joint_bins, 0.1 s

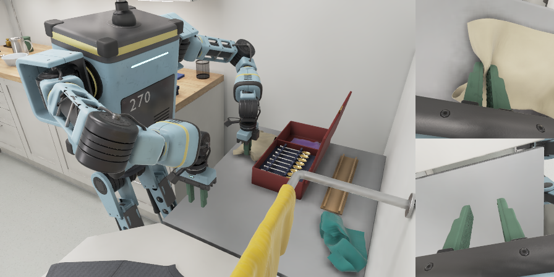R joints 101 27 -120 119 76 -64 5, 327 -109 100, 1 0 -100, -100 0 -1, 34. L joints 70 65 -100 121 57 -71 63, 296 327 25, -1 9 -100, 1 100 9, 7. Torso joints 511. Base. Camera 747 -718 750, -45 73 -50, 86 51 -2

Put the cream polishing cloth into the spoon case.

128 128 128 128 128 128 128 79 130 131 130 129 133 128 124 12 128 128 128 128
